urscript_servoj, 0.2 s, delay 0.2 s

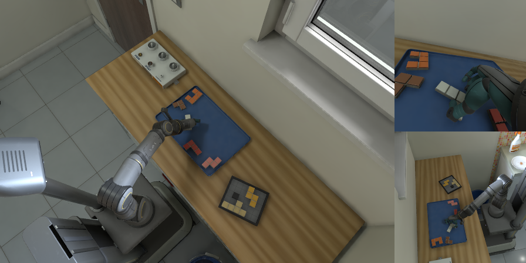R joints -40 -3 -17 119 -43 31 98, 489 133 28, 25 35 -90, 81 -58 0, 33, tips 13 8 93, 13 71 93, 5 36 62. Torso joints 375. Base. Camera 195 -253 1119, 25 28 -93, 74 -67 0
servoj([-0.7019, -0.0583, -0.3019, 2.0821, -0.7437, 0.5394, 1.7043])
rq_move(151)
set_thumb([0.013, 0.008, 0.093])
set_index([0.013, 0.071, 0.093])
set_middle([0.005, 0.036, 0.062])
set_torso([0.375])
set_base([0.000, 0.000, 0.0000])

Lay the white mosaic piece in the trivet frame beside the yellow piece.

servoj([-0.6992, -0.0314, -0.2994, 2.0862, -0.7622, 0.5097, 1.7278])
rq_move(179)
set_thumb([0.013, 0.014, 0.091])
set_index([0.013, 0.066, 0.091])
set_middle([0.005, 0.037, 0.062])
